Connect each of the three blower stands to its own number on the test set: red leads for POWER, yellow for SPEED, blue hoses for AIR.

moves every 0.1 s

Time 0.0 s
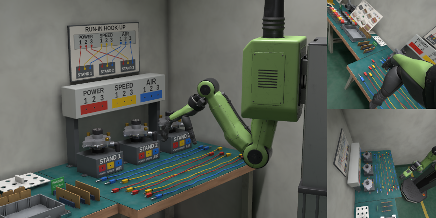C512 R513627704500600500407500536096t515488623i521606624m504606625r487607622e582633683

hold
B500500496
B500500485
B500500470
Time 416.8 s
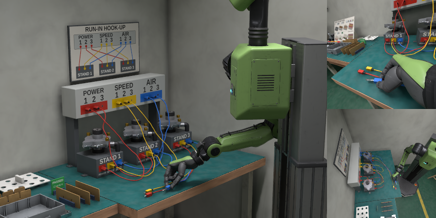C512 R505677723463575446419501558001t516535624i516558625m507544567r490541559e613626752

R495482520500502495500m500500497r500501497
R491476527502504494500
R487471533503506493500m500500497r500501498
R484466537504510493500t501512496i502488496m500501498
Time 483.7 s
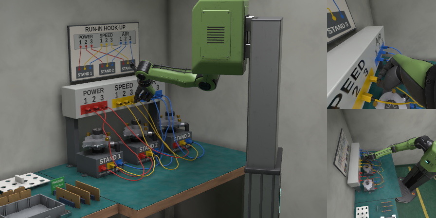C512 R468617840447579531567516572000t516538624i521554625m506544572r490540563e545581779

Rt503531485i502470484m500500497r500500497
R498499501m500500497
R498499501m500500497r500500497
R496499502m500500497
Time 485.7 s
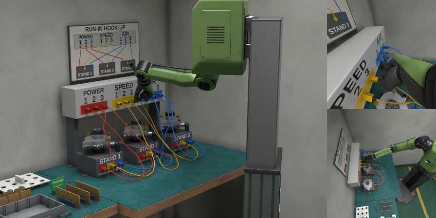C512 R467617840447579531567516573000t514540624i516555626m506545563r490543556e544581779

Rt505529486i506470484
Rt504520491i504480490m500500502r500500502
Rt502500498i500499497m500499504r500498506
Rt501486501i499513500m500497508r500499507
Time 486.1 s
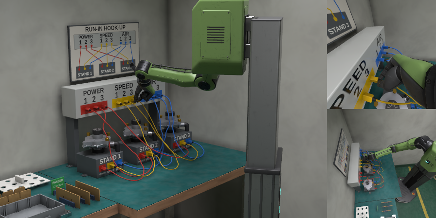C512 R467617841447579531567516573000t514537623i516556624m507544566r490541560e544581779

R499499500t501484501i499516501m500499508r500499506
R499499499t501485501i499515501r500499505
Rt500494500i499506500m500501503
Rt500499500i500501500
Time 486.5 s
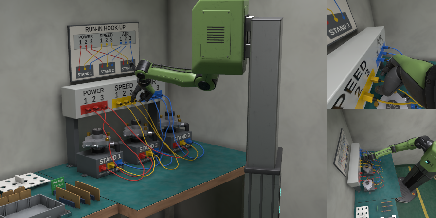C512 R467617840447579531567516573020t515522625i515571625m507544573r490540566e544581779

R501499499t500502500i500499500
R503496498501500500500
R507492495502500499500i500499500
R513488489502501498500
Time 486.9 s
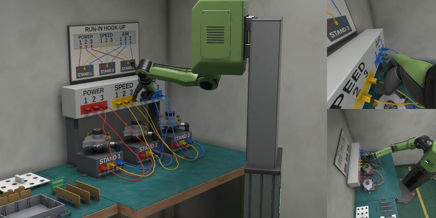C512 R469614839448579533567514573018t515524625i515571625m507544574r490540566e546581780

R520485484503502498500
R528485477504503498500
R534485471505503498500
R539488466505503498500
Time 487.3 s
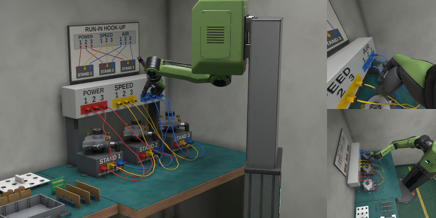C512 R480608830451578539570508571018t515524625i515570625m507544574r490540566e558578782

R542491464505502498500
R543493463505501498500
R543494463504500498500
R541496465503499498500
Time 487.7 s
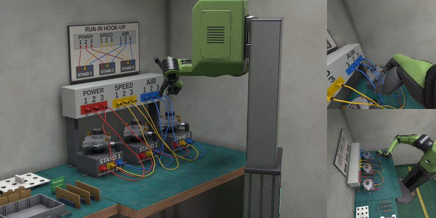C512 R502604813453575546571501571018t515524625i515570625m507544574r490540566e576568786

R538497467501499498500
R531498473
R524499479
R517500485499501498500
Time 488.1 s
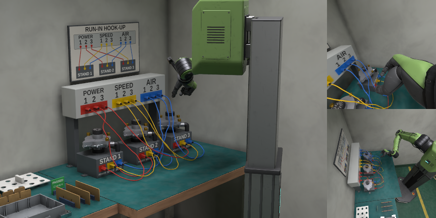C512 R515603803454576546570499571018t515524625i515570625m507544574r490540566e584556789

R511500490499501497500
R505500495
hold
hold
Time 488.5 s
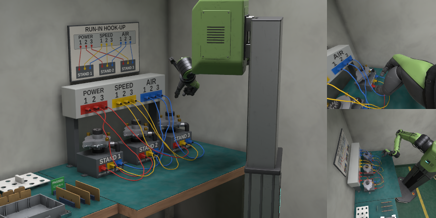C512 R517603801456577546571498570018t515524625i515570625m507544574r490540566e586556788

hold
hold
hold
hold
